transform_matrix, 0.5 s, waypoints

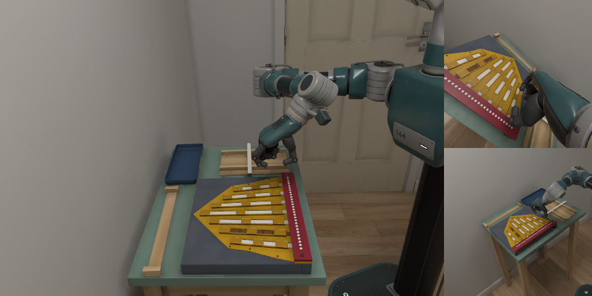R 464 -67 973, 0 0 -100, 97 -25 0, 24, tips 16 20 107, 16 74 108, 7 43 73, -10 41 65, -21 39 58. Base. Camera 813 617 1472, -25 -83 -49, -94 33 -7
matrix: 0.255 0.967 0.001 0.464 0.967 -0.255 0.000 -0.067 0.000 0.001 -1.000 0.973; gripper: 0.024; thumb: 0.016 0.020 0.107; index: 0.016 0.074 0.108; middle: 0.007 0.043 0.073; ring: -0.010 0.041 0.065; little: -0.021 0.039 0.058
base: 0.000 0.000 0.000

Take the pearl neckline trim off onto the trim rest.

matrix: 0.389 0.921 -0.003 0.457 0.921 -0.389 0.000 0.021 -0.001 -0.003 -1.000 0.916; gripper: 0.028; thumb: 0.016 0.017 0.107; index: 0.016 0.077 0.107; middle: 0.007 0.043 0.074; ring: -0.010 0.040 0.065; little: -0.021 0.039 0.059
